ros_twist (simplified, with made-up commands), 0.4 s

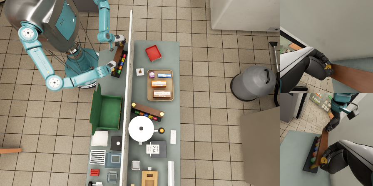R 474 -198 136, 0 0 -100, 38 93 0, 16, tips 13 31 124, 24 63 125, 6 62 125. L 484 14 137, 0 0 -100, -68 -74 0, 15, tips 20 -33 124, 23 -62 126, 4 -62 125. Base. Camera 792 -668 1504, -5 24 -97, 97 23 0

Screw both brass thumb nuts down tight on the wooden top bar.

right_twist: {linear: {x: 0.000, y: 0.000, z: 0.000}, angular: {x: 0.00, y: 0.00, z: 0.00}}
right_gripper: {position: 0.002}
right_thumb: {thumb_x: 0.003, thumb_y: 0.000, thumb_z: -0.002}
right_index: {index_x: 0.000, index_y: 0.000, index_z: 0.000}
right_middle: {middle_x: 0.000, middle_y: 0.000, middle_z: 0.000}
left_twist: {linear: {x: 0.001, y: 0.001, z: 0.000}, angular: {x: 0.01, y: 0.00, z: -0.25}}
left_gripper: {position: 0.000}
left_thumb: {thumb_x: -0.007, thumb_y: 0.002, thumb_z: 0.002}
left_index: {index_x: 0.000, index_y: 0.000, index_z: 0.000}
left_middle: {middle_x: 0.000, middle_y: 0.000, middle_z: 0.000}
cmd_vel: {linear: {x: 0.000, y: 0.000}, angular: {z: 0.000}}
